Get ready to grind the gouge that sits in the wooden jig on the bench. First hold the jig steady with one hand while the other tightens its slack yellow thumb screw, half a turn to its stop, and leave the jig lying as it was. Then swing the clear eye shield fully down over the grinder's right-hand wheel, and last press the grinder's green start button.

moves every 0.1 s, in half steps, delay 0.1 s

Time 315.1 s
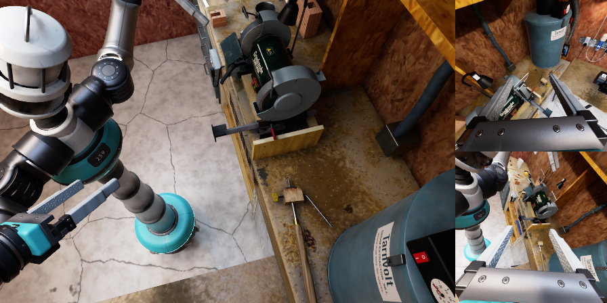C564 R438616295534554577591460488080e379638236 L487617402573552456447505416080e415641455

hold
R500502500 L500502500
R500508500e500508500 L500508500e500508500
R500516500e500518500 L500518500e500518500
R500526500e502526500 L500526500e500526500
R500532500e500534500 L500532500e500534500
R500540500e500540500 L500540500e500540500
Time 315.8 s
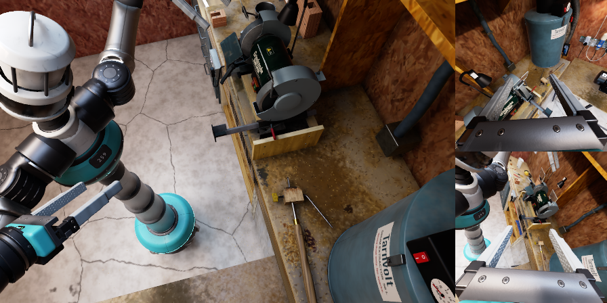C564 R437620295534554577591460488080e378641236 L487621402573552456447505416080e415644455

R500548500e498546500 L500548500e500546502
R500552500e497548497 L500552500e498548501
R500546500e496542499 L500546500e498544501
R500540500e498538500 L500540500e500540500
R500536500e502536500 L500534500e500536500
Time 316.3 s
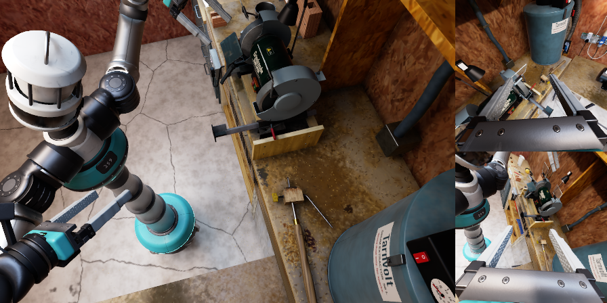C564 R438632295534554577591460488080e378653235 L488633402573552456447505416080e414657455

R500536500e500538500 L500536500e500536500
R500538500e500538500 L500538500e500538500
R500538500e500538500 L500538500e500538500
R500536500e500536500 L500536500e500536500
R500536500e500536500 L500536500e500536500
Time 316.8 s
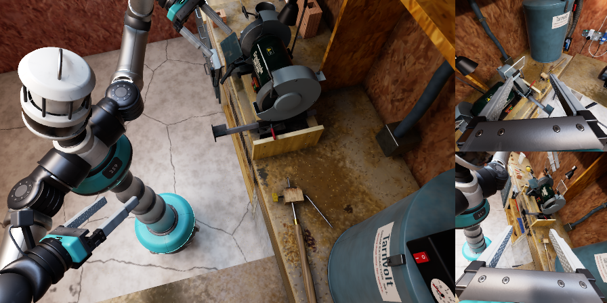C564 R438643295534554577591460488080e378663235 L488643402573552456447505416080e415667455

R500538500e500538500 L500538500e500538500
R500538500e500538500 L500538500e500538500
R500538500e500538500 L500538500e500538500
R500538500e500538500 L500538500e500538500
R500538500e500538500 L500538500e500538500
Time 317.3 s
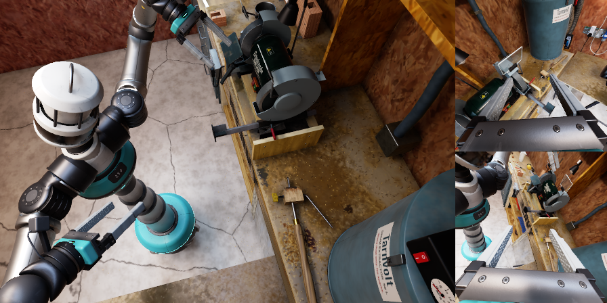C564 R438653295534554577591460488080e378673235 L488653402573552456447505416080e415677455

R500538500e500538500 L500538500e500538500
R500536500e500538500 L500538500e500538500
R500536500e500538500 L500536500e500538500
R500536500e502538500 L500536500e500536500
R500536500e502536500 L500536500e500536500
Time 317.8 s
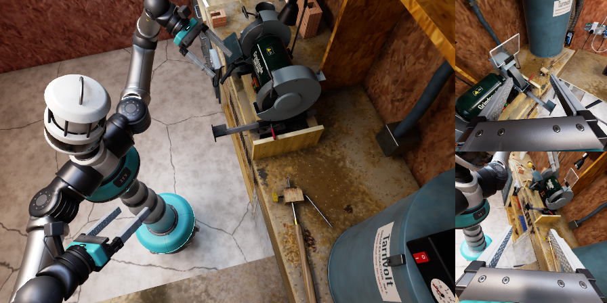C564 R438663295534554577591460488080e378684235 L488664402573552456447505416080e415687455

R500538500e500538500 L500538500e500538500
R500540500e498540500 L500540500e500540500
R500540500e500540500 L500540500e500540500
R500538500e500538500 L500536500e500538500
R500538500e500538500 L500536500e500538500
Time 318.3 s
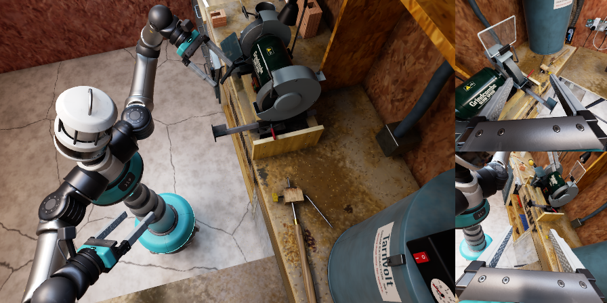C564 R438673295534554577591460488080e378694235 L488674402573552456447505416080e415698455

R500538500e500538500 L500540500e500540500
R500538500e500538500 L500540500e500540500
R500538500e500538500 L500538500e500538500
R500536500e502538500 L500536500e500536500
R500530500e503534503 L500530500e502532499
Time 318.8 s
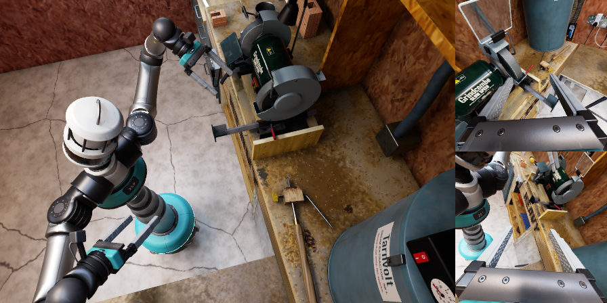C564 R438684295534554577591460488080e378705235 L488685402573552456447505416080e415708455

R500522500e505526503 L500520500e502524499
R500512500 L500512500e502512499
hold
hold
hold
